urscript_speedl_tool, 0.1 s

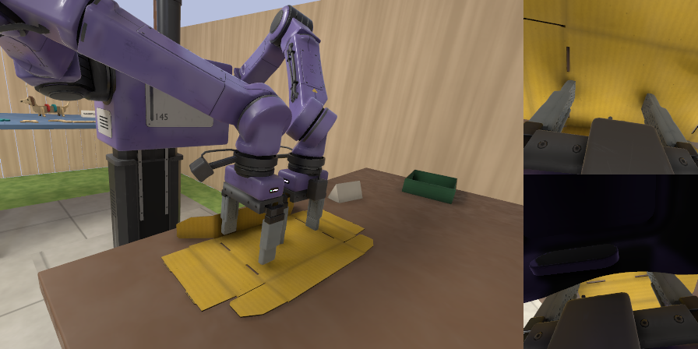R -3 230 395, -1 100 2, 67 2 -74, 94. L 93 240 470, 1 100 -1, -77 0 -64, 94. Base. Camera 254, 3 27 96, 100 -10 0

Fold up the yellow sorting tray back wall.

speedl(in_tool([0.000, 0.002, 0.013, 0.00, 0.00, 0.00]), a=5) # right
rq_move(0) # right
speedl(in_tool([0.000, 0.000, 0.000, 0.00, 0.00, 0.00]), a=5) # left
rq_move(0) # left
set_base([0.000, 0.000, 0.00])
